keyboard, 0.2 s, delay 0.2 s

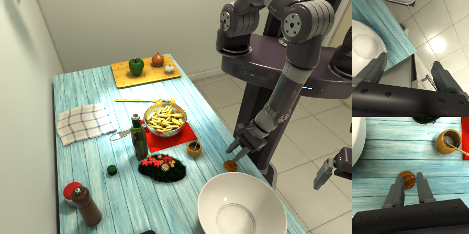R 211 692 527, -48 87 -11, -50 -17 85, 28. L 405 527 293, 0 100 0, 92 0 -40, 94. Camera 757, 0 69 72, 100 -1 0

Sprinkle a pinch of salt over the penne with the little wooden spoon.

R> a21 r2 w20 i9 q8 j2
